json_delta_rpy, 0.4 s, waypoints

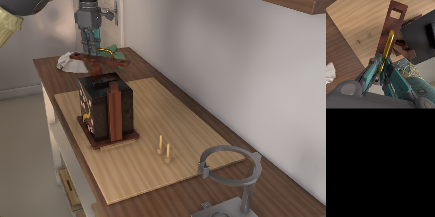R 577 210 1103, 0 1 -100, -52 -85 -1, 9. Base. Camera 523 -967 1517, 23 84 -49, 97 -25 4

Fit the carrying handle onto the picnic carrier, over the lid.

{"arm": {"position": {"x": 16.2, "y": -89.4, "z": 54.7}, "rotation": {"roll": -0.2, "pitch": 0.3, "yaw": -30.5}, "grip": 0.00}}
